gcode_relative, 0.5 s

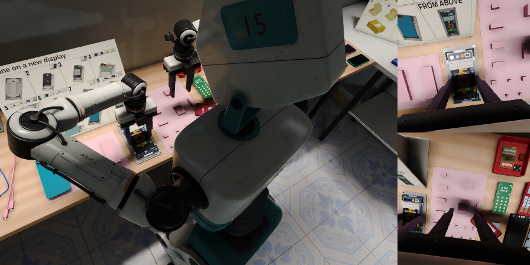R 421 -151 926, 0 0 -100, -21 -98 0, 62. L 389 76 853, 0 0 -100, -20 -98 0, 68. Base. Camera -91 364 1665, 35 -47 -81, -69 -71 12

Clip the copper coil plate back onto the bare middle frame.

T2 G91 G1 X0.0 Y-0.1 Z0.0 A0.3 B0.0 C0.0 S85.3
